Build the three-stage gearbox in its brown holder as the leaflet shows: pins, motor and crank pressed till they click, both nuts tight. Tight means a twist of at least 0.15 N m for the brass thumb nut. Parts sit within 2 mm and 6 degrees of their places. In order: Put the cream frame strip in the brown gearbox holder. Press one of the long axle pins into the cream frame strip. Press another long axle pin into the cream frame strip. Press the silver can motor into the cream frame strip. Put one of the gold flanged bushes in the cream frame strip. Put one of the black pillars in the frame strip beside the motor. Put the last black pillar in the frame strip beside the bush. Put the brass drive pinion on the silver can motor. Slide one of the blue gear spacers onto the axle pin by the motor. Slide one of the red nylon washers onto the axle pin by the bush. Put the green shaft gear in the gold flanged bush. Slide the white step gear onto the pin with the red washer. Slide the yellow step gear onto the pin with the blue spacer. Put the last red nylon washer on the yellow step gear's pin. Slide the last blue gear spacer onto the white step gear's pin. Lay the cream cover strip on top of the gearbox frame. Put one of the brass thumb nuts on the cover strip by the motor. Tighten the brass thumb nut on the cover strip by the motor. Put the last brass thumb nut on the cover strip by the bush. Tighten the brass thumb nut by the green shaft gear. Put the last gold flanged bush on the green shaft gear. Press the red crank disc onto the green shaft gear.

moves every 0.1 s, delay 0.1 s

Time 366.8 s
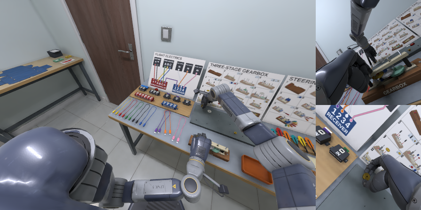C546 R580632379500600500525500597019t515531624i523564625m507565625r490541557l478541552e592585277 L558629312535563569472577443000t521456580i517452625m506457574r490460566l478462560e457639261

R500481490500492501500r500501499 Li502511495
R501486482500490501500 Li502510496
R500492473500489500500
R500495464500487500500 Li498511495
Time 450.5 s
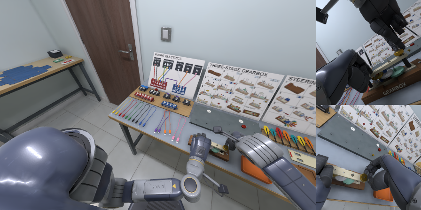C546 R583626302500600501556500583000t506545619i523562625m506558624r490542558l479540554e616604226 L558629313535563569472577443000t521456580i517454624m506457574r490460566l478462560e456639262

R493503500499462500500t507475505i500509500m500512501e507492465
R494504499499456500500t509475505i500505500l500500502 Li501512495
R498505499499457500500t513478504l500500502 Li502513494
R500501500500461500500t506494501r500500501 Li501513494
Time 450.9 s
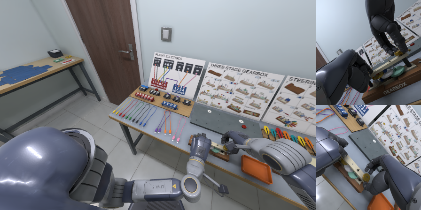C545 R582626302500600499500501600036t514519625i524570625m506569625r490540566l479539559e619599213 L558629313535563569472577443000t521456580i517454624m506457574r490460566l478462560e457640262

R500499500500468500500t501504500i500499500 Li503512494
R499499500500477500500t498508500 Li502511495
R499500500501486500500 Li503512495
Rt499503500 Li502511495
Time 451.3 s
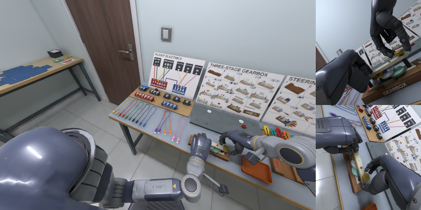C546 R582626302501600500465500594031t516523625i524569625m506570625r490540566l479539560e620597210 L558629313535563569472577443000t521456580i518454624m506457574r490460566l478462560e457639262

Li502512494
hold
Rt500502500i500499500m500499500
Rt500506500i500495500m500495500
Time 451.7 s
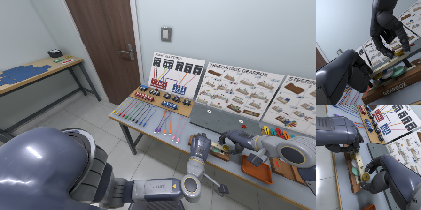C546 R582626302500600500464500593030t515524625i524569625m506570625r490540566l479539560e620597210 L558629313535563569472577443000t521456580i518454624m506457574r490460566l478462560e457639262

R499500499499500500500 Li503513494
Rt500506500i500495500m500495500
R499500500t500505500i500495500m500495500
Rt500500499i500494500m500495500 Li504513494
Rt500503499i500498500m500499500
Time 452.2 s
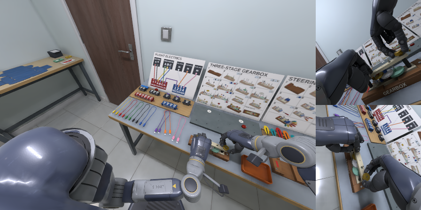C546 R582626302500600500464500593019t515528625i524562626m506563626r490540566l479539560e620597210 L558629313535563569472577443000t521456580i517454624m506457574r490460566l478462560e457639262

Rt501514496i499495498m500496498r500500498l500500499
Rt502524493i498491497m500492496r500500497l500500497
Rt503528489i498488495m500489494l501500497
Rt503527490r500500497
Rt503527490i498487495m499488495r500500497l501501498
Rl501500498
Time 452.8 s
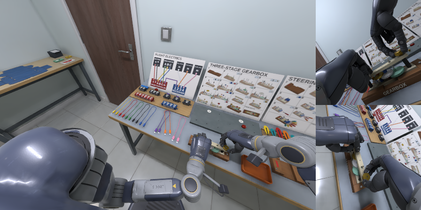C546 R582626302500600500464501593016t515531624i524562625m507563625r490540563l479539557e620597210 L558629313535563569472577443000t521456580i517454624m506457574r490460566l478462560e457639262

Rr500500497l500500498
Rl500500498
hold
R499499500500505500500r500501497l500501498e501498499
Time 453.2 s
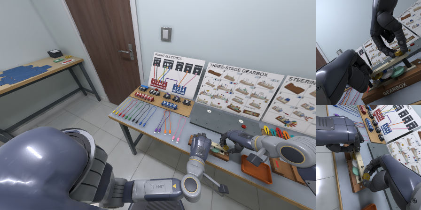C546 R582626302500600500464501593016t515531624i524562625m506562625r490540560l479540554e620597210 L558629313535563569472577443000t521456580i517454624m506457574r490460566l478462560e457639262

R499499500500513500500e500499499
R498499500500523500500
R498500500500532500500t505526490r500501498l500501498
R499500500500537499500
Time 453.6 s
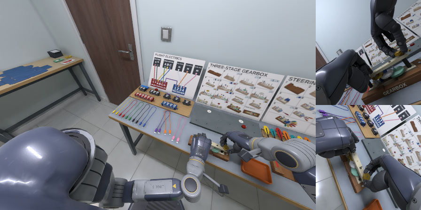C546 R581627302500600499495501600015t510532624i525561625m505563625r490541557l478541552e620599211 L558629313535563569472577443000t521456580i517454624m506457574r490460566l478462560e457639262

R499499501500539499500t510526490m500487494
R499499501500534500500t512526490r499502499
R499499500500526500500e497504525
R499499500500517499500
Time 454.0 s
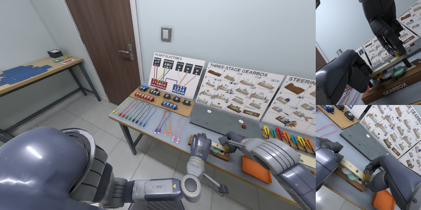C546 R581627302499600500542501591015t510532624i525560625m506564625r490543556l478542551e618602222 L558629313535563569472577443000t521456580i517454624m506457574r490460566l478462560e457639261

Rt513526490m499485493
R500499500500502500500
Rt514527490
Rt513525490m500486494
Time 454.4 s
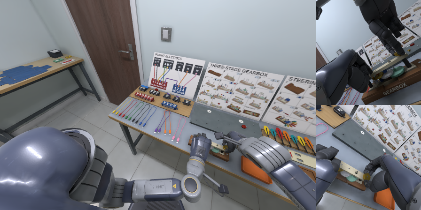C546 R581627302500600500548500588015t511532624i525560625m505564625r490543556l478542551e617602224 L558629313535563569472577443000t521456580i517454624m506457574r490460566l478462560e457639262

R500499500500495500500t506513497i498495499m500493498
R500499500500487500500t499500500i500501500m500501500
R500499500500478500500t499499500i500501500m500502500
R500500500500469500500t499498500i500502500m500503500e506490474
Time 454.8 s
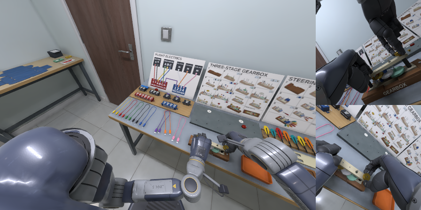C546 R581626302500600500531501595019t511530625i525562625m506565625r490543556l478542551e618602218 L558629313535563569472577443000t521456580i517454624m506457574r490460566l478462560e457639262

R499500500500463500500t499497500i500503500m500504500
R499500499500461500500t501494499i500506500m500505500r500498502l500499502
R499499500501466500500t503495500i499506500m500503500r500499504l500499503
R499499500501474501500t504497500i499504500r500498507l501497504
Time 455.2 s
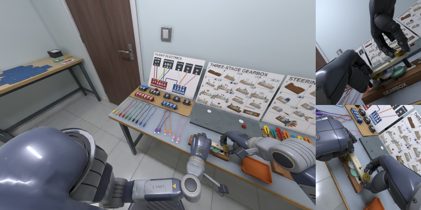C546 R581626302501600499478501598029t512524624i525568625m506570625r490542557l478541552e621596211 L558628313535563569472577443000t521456580i517454624m506457574r490460566l478462560e457639262

R499499500500484501500l501499505
R499499500500493500500r500499503
Rr500500502l500500503 Li503513494
Rr500500502l501499502
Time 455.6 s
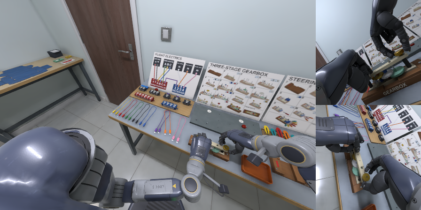C546 R581626302500600500464500593031t514524624i524569625m506570625r490541563l478539557e621596210 L558628313535563569472577443000t521456580i517454624m506457574r490460566l478462560e457639262

Rt501502500m501499500r500499503l501499502
Rt501506500i500495500m501495500 Li503512494
hold
Rt500505500m500495500r500500501
Rt499500500i500495500m500494500 Li503513494
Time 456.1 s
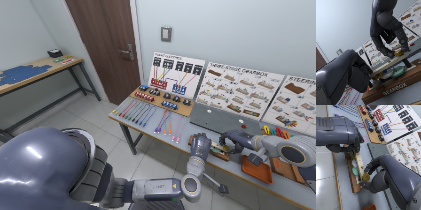C546 R581626302500600500464500593022t515528625i524565625m507565625r490540566l479539559e621596210 L558628313535563569472577443000t521456580i517454624m506457574r490460566l478462560e457639262

Rt500499500i500495500
Ri500495500m500499500
Rt501508498i499498499m499496498
Rt502519494i499494497m499492496r500501498l500501498
Rt502527491i498490496m499488494r500500497l501500497
Rt501520494i499491497m500490496
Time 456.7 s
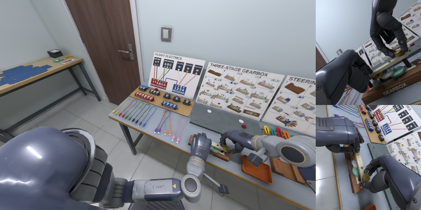C546 R581626302500600500464500593017t515530624i524562625m506562625r490540565l479539558e621596210 L558628313535563569472577443000t521456580i518454624m506457574r490460566l478462560e457639262

Ri498491497r500500497l501500497
Rr500500497
Rl500500498
Rr500500497l500500498
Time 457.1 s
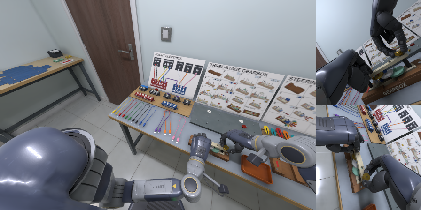C546 R581626302500600500464500593017t515530624i524562625m506562625r490540561l479539555e621596210 L558628313535563569472577443000t521456580i518454624m506457574r490460566l478462560e457639262

hold
R499500500500505500500
R499500500500513500500r500501498l500501498e500499499
R499500500500523500500
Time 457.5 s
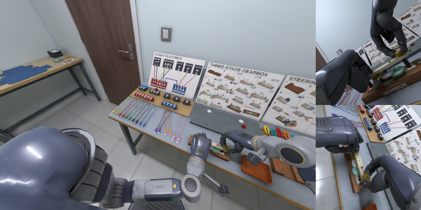C546 R581626302500600500472500596017t514530624i524561625m507562625r490540559l479539553e621596210 L558628313535563569472577443000t521456580i518454624m506457574r490460566l478462560e457639262

R499500500500532500500
R499500500500537499500t504519494r500501498l500501499
R499499500500539499500t507522493m499487494
R500499500500535500500t511524492i498491497m499484493r500501499
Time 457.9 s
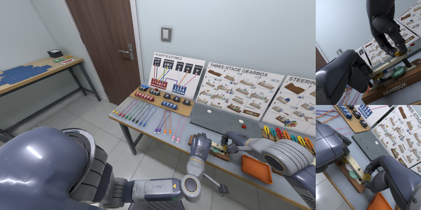C546 R581626302500600500523500597016t508531623i524560624m507565626r490541557l478541551e620599217 L558629313535563569472577443000t521456580i517454624m506457574r490460566l478462560e457639262

R501499500500527500500t512526490i498490496m498482491r499502499l500501500
R502499499500517499500i498492497m498481491e499500517
Rt510526490i498490497m498482492
hold
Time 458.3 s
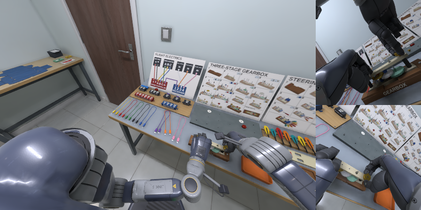C546 R581626302500600500548500588015t511532624i524560625m506564626r490543556l478542551e618601224 L558628313535563569472577443000t521456580i518454624m506457574r490460566l478462560e457639261

hold
R500500500499499500500t510525491m499484493
R500500500499492500500t505512497i499495498m500492497
R501500499500484500500t499500500i500501500m501500500
R501500499500474500500t499499500i500502500m500502500
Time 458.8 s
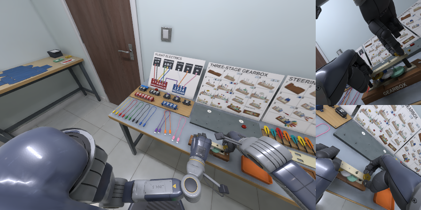C546 R581626302500600500540500591016t512531624i524560625m506564626r489543556l478542551e619600220 L558629313535563569472577443000t521456580i518454624m506457574r490460566l478462560e457639261

R500500500499465500500t499498500i500503500m500503500
R499500500500461500500t499497500i500503500m500504500e505487475
R499500500501462501500t501495500i499506500m500505500r500498502l500499502
R499499500501469501500t502495500m500503500r501497504l501498503
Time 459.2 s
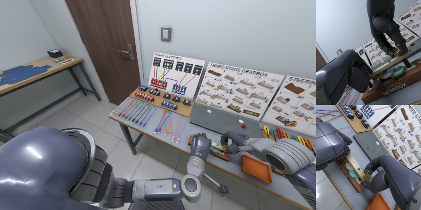C546 R581627302501600499491501600023t511528624i525564625m506568626r489543556l478542551e621596211 L558629313535563569472577443000t521456580i518454624m506457574r490460566l478462560e457639262

R500498501501477501500t503497500r500498506l501498505
R500499500501488501500l501499503
R499499500500496500500r500500503
Rr500500502l500500502
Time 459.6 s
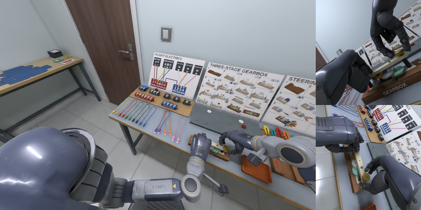C546 R582626302500600500464500593030t514524624i524569625m506570626r490541562l479540556e621594210 L558629313535563569472577443000t521456580i518454624m506457574r490460566l478462560e457639262

R499499500500500500500r500500502
R499500500t501502500i500498500m500497499r500500504l500499504
R499500500t501505500i500495500m500494499r500500503
hold
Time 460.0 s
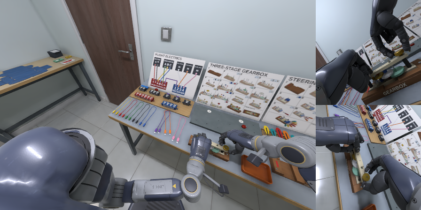C546 R581626302500600500464500593029t515525624i524568625m506568625r490540565l478539559e621595210 L558629313535563569472577443000t521456580i518454624m506457574r490460566l478462560e457639262

Rt500504500i500495500m500496500
Rt500504500i500495500m500496500
Rt500499500i500495500m500496500
Rt500502500i500499500m500499500
